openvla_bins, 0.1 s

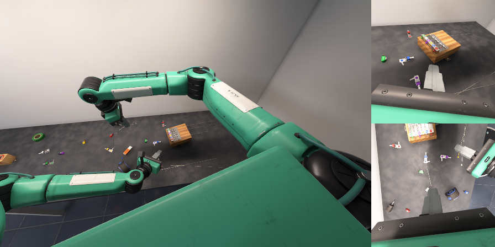R -283 4 594, 15 56 81, 38 72 -58, 0. L -147 165 693, 31 -36 88, 93 28 -22, 0. Base. Head -22 51. Camera 760, 0 -62 -78

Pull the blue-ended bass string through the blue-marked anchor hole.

127 134 134 128 130 130 0 128 128 128 128 128 128 0 128 128 128 128 128
